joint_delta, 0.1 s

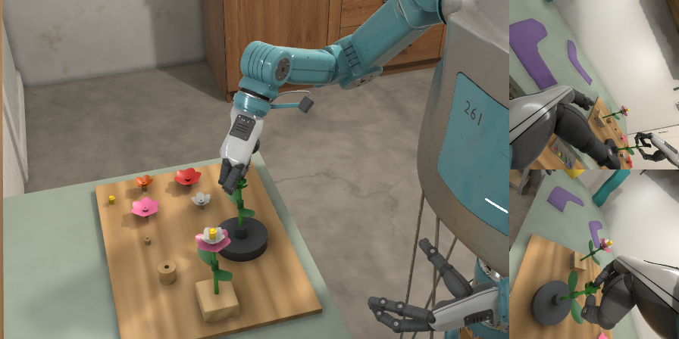R joints 8 39 -4 124 46 -78 -19, 425 -276 151, 12 -13 -98, 74 67 0, 7, tips 18 30 107, 18 61 109, 6 43 69. L joints -32 22 -20 132 37 -15 76, 303 54 180, 31 -95 2, -88 -27 40, 96, tips 15 12 123, 21 -106 124, 4 -106 125. Torso joints 358. Camera 787 598 924, -33 -72 -62, -90 43 -1

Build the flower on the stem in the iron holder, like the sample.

R497499499497497506497496t500502499i501495498m500500501
